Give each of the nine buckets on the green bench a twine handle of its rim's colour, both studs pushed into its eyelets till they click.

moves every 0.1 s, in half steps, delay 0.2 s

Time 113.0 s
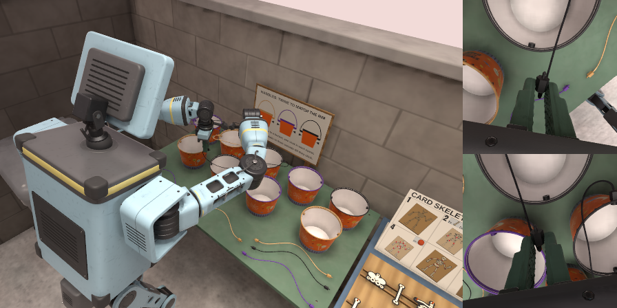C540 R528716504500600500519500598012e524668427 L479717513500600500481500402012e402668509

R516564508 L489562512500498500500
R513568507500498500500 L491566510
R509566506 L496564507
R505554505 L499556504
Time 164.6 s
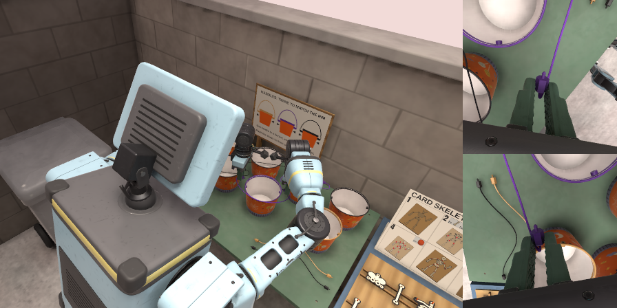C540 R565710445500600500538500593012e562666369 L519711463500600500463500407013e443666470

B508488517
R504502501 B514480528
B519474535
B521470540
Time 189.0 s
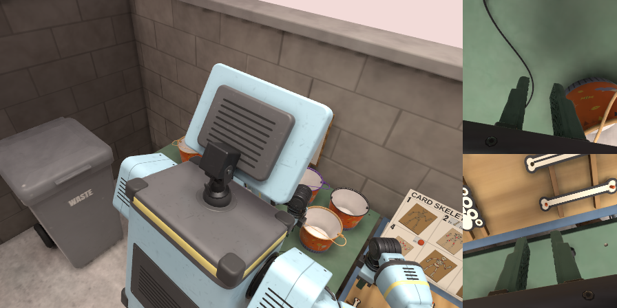C540 R627746372500600500433500426025e620683295 L571747422499600501568500573025e502697454

B495500505
B483501519
B468501536
B455501549
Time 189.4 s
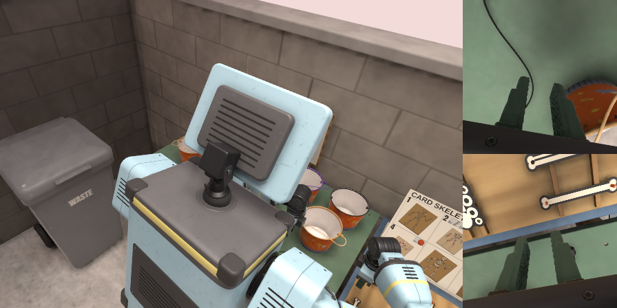C540 R627746372500600500434499425025e620683296 L570747423499600500567500574025e501697454

R493496494 B451502554
B455502550
B467501537
B484500518
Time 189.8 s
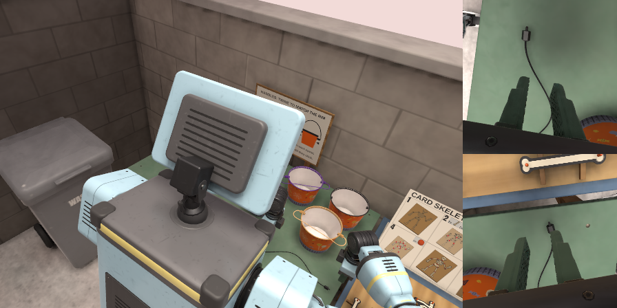C540 R609745377500600500446500416025e615683300 L546747418500600501556500583025e476697441

hold
hold
hold
hold
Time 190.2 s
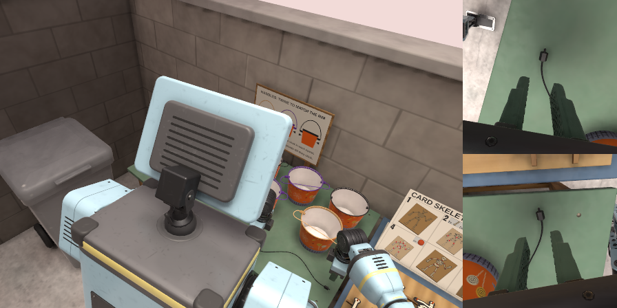C540 R604746378500600500450500414025e613683302 L539747416499600501552500585025e464697433

hold
hold
hold
hold
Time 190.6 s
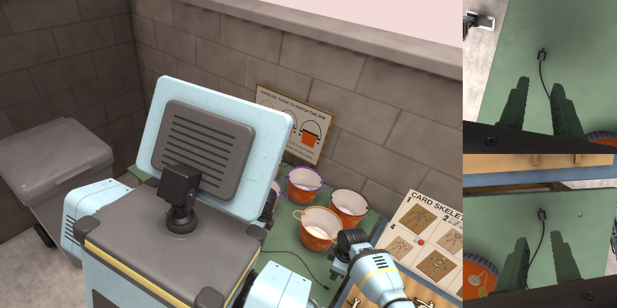C540 R605746378500600500450500414025e613683302 L539747417499600501552500585025e465697434

hold
R494526500500502500500 L498524500500498500500
R489552501500504500500 L498552501500496500500
R487574501500504500500 L497574503498494500500
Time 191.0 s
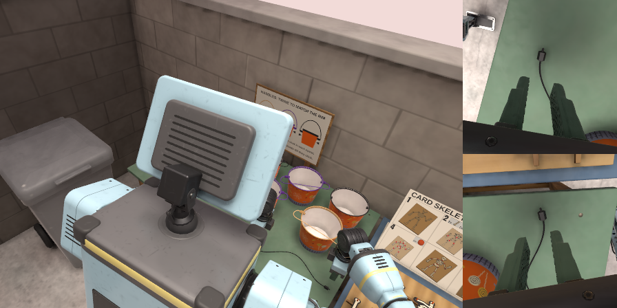C540 R604748379500600500449500414025e613684303 L539749417500600501552500586025e465697433

R491578502 L499578504
R494574499 L500574502500498498500
R498560500 L502560500e499518487
R498546500 L500544500
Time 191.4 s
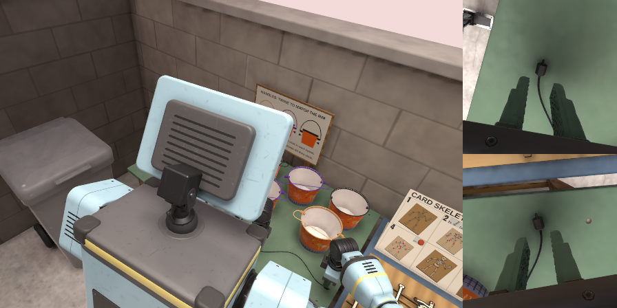C540 R602762379500600500447499415025e611689304 L539763417499600500549500587025e463703431

R500532500 L500532500
R500518500 L500518498
L500506498
hold
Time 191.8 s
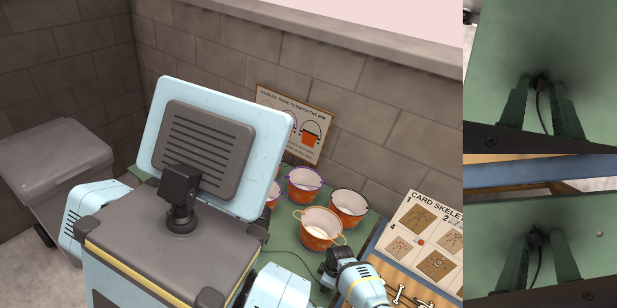C540 R602771379500600500447500415025e610694306 L539772417500600501549499587026e463707428

hold
R500504500500500500474 L500504498498500501474
hold
hold
hold
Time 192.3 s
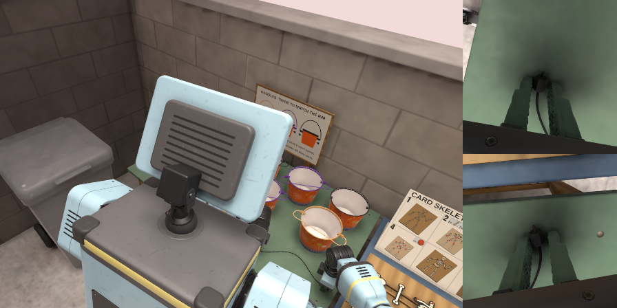C540 R602771379500600500448500415013e610694306 L539772418500600500549500587014e463707428

R500496500 L499496496
R500480500 L499482498
R500458500 L500458500500500500500
R500438500500498500500 L500438500500502500500
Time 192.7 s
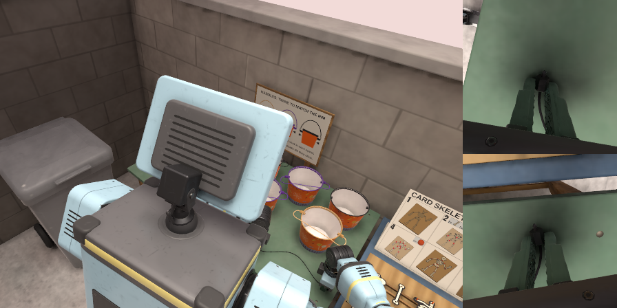C540 R602769379500600500448500415012e610693305 L539771417500600500549500587013e463707428

R500422502500488500500 L498422500500510500500
R498406501500474500500e512458493 L500406500500520500500e506454526
R496394501500460500500 L502392499500530500500e512442526
R495384503498446501500 L505386497500540500500e515438522
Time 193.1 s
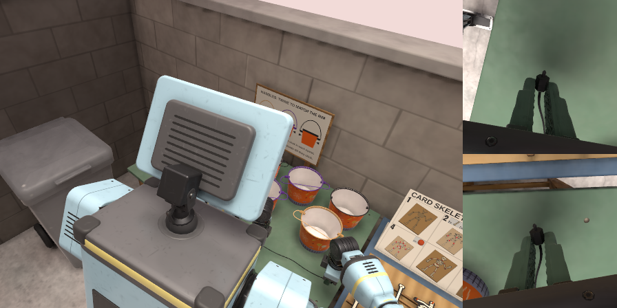C540 R602753379500600500456501410012e612686303 L539754417500600500556500583013e463700433

R495384505498436501500 L505386497500548500500e518436517
R496390509498430500500 L505390497500554502500
R496402516498426500500 L506400501500556502500e515428514
R496420524498424501500 L505420505500556500500e511424515
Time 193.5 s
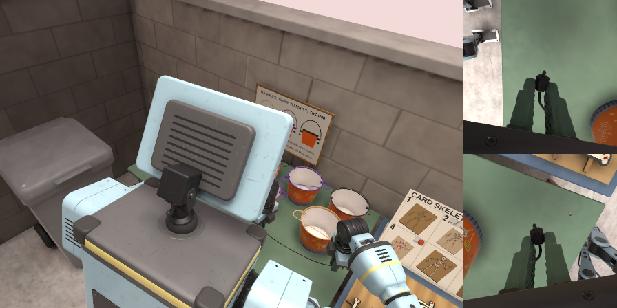C540 R601728380501600501501501400012e614678304 L540729417500600500581500559013e467686437

R499438531498424501500 L504438509498556500500e505436512
R499450537498424500500 L505452514498556500500e502440509
R500464541500424500500 L506466516500556500500e500452506
R499476545500424500500 L506476518500556500500e501470502
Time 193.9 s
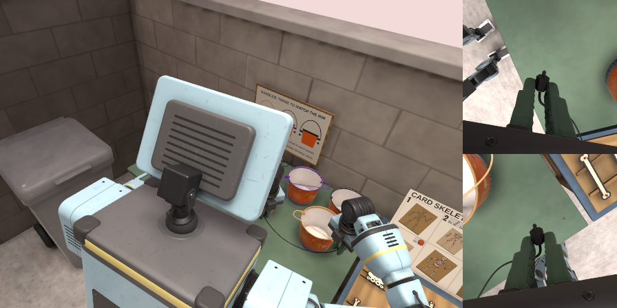C540 R600714385500600500549500413012e615676310 L541715418500600500597500526013e468674439

R500488549498424500500 L505486520500556500500
R501492554498424500500e496482550 L505490522500556500500
R501496554500424500500e494480548 L505496522500558500500
R501496552500424500500e492490548 L505498520500558500500
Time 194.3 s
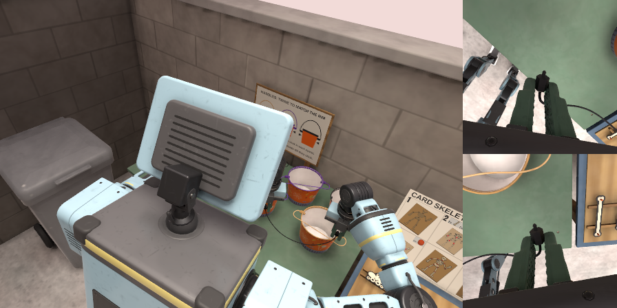C540 R600710395500600500589500453012e614675321 L542711422500600500599500484013e468667440

R500500551500424500500e490498549 L505500520500556500500
R500500551500424500500e488496547 L507500520500556500500
R498498549500424500500 L508500518500558498500
R496502549500424500500 L508502516499558498500
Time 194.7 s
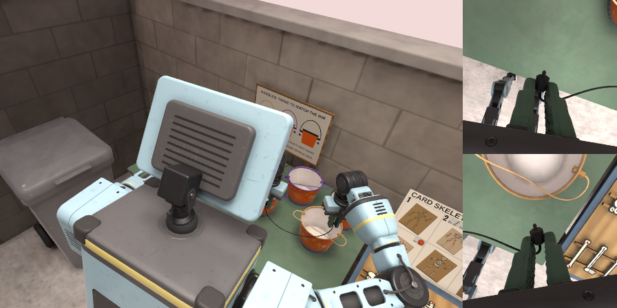C540 R600709407500600500600500509012e613673332 L543710427500600500583500444013e468666440

R496502549500424500500 L508502516498556500500
R497502547500424498500 L511502515500556500500
R497504545500422500500 L511504515502556500500
R495504544500424500500 L511504513500556500500
